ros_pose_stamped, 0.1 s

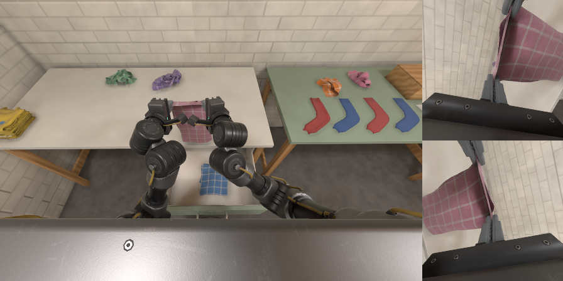R 550 23 1110, 88 36 -31, 33 0 94, 2. L 549 154 1109, 94 -9 -33, -34 0 -94, 2. Base. Head 0 57. Camera 120 0 1528, 54 0 -84, 0 -100 0
right_pose: {position: {x: 0.5499, y: 0.0234, z: 1.1103}, orientation: {x: 0.494, y: 0.640, z: 0.507, w: 0.298}}
right_gripper: {position: 0.0022}
left_pose: {position: {x: 0.5486, y: 0.1536, z: 1.1093}, orientation: {x: -0.560, y: 0.594, z: -0.434, w: 0.380}}
left_gripper: {position: 0.0022}
base: {forward: 0.0000, left: 0.0000, turn_left: 0.000}
head: {pan: 0.002, tilt: 0.999}

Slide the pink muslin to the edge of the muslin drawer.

right_pose: {position: {x: 0.5500, y: 0.0231, z: 1.1103}, orientation: {x: 0.495, y: 0.640, z: 0.507, w: 0.298}}
right_gripper: {position: 0.0002}
left_pose: {position: {x: 0.5483, y: 0.1542, z: 1.1094}, orientation: {x: -0.560, y: 0.594, z: -0.434, w: 0.381}}
left_gripper: {position: 0.0013}
